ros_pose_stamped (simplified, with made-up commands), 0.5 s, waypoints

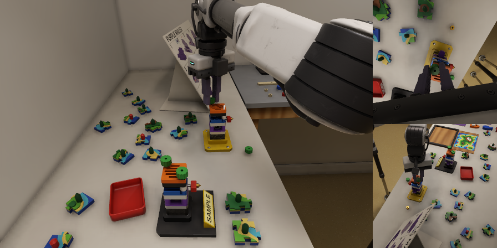R 644 -331 130, 0 0 -100, -90 -44 0, 18. Base. Camera 740 219 386, -4 -86 -51, -100 8 -5
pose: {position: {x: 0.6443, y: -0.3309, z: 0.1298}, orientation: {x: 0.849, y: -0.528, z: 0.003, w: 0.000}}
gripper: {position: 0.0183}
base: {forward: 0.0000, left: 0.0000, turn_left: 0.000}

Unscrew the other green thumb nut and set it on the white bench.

pose: {position: {x: 0.6443, y: -0.3308, z: 0.1329}, orientation: {x: 0.999, y: 0.040, z: 0.002, w: 0.004}}
gripper: {position: 0.0001}
base: {forward: -0.0002, left: 0.0000, turn_left: 0.000}
